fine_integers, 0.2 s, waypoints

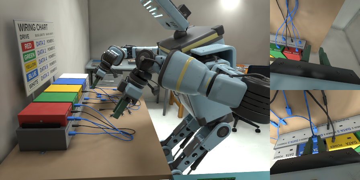R 590 -100 934, 50 -1 -87, 2 100 0, 16. L 451 391 1003, 49 1 -87, 0 100 1, 28. Base. Camera 458 948 1288, -11 -93 -34, -99 10 5
58980,-10045,93355,331,26198,-21,1577,45075,39071,100279,42,26273,93,2776,0,0,0

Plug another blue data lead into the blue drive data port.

61032,-9960,93253,81,26142,89,0,45145,39055,100260,45,26272,88,2776,-7,-2,0
